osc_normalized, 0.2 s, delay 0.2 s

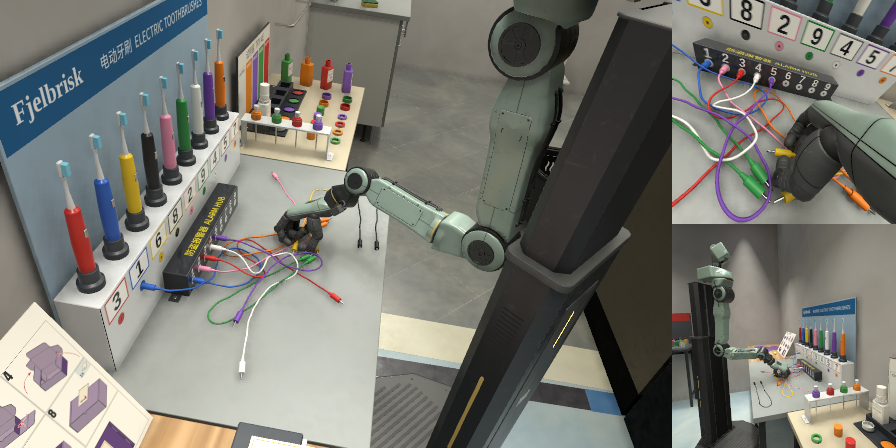R 440 173 -2, -11 28 -95, 92 39 1, 6, tips 22 40 128, 24 76 129, 8 52 89, -13 48 79. Base. Camera -314 815 844, 55 -58 -60, -66 -75 11

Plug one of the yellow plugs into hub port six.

[0.000, 0.000, 0.000, 0.000, 0.000, 0.000, 0.94, 0.000, 0.008, 0.000, 0.000, 0.000, 0.000, 0.000, 0.000, 0.000, 0.000, 0.000, 0.000, 0.000, 0.000, 0.000]
